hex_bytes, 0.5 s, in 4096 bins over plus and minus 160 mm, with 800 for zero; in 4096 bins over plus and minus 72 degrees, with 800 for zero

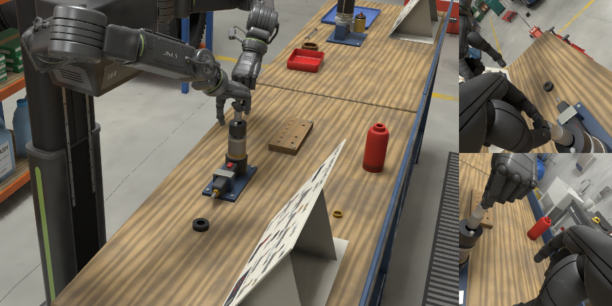R 37 670 1377, 11 98 14, 82 -17 54, 38, tips 12 5 104, 13 73 106, 6 36 62, -8 34 55, -18 33 50. L 51 687 1523, -2 100 -1, 37 1 93, 2, tips 13 -30 104, 13 -50 105, 6 -38 53, -9 -35 47, -18 -35 43. Base. Camera 920, 2 49 87, 100 -4 0

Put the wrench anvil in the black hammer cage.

8008008008008008008798008008008008008008008008008008008008008008008037FE861800800800FFF800800800800800800800800800800800800800800800800800800
